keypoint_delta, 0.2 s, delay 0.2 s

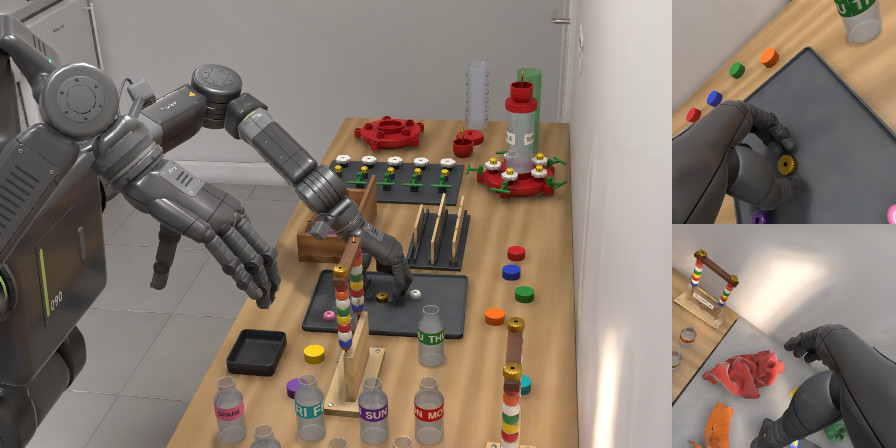R -150 482 824, 0 100 0, 98 0 -20, 96, tips 15 -12 123, 21 106 124, 4 106 125, -13 107 122, -28 104 102. L 35 894 1459, -1 100 0, -98 -1 20, 29, tips 15 -25 125, 24 -67 125, 6 -70 125, -10 -41 60, -22 -40 54. Base. Camera 914, -2 46 89, 100 5 0

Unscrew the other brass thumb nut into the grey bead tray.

L501475499495501502504501499t500500499i500499500m501501500r500502505l501501504 B500500500
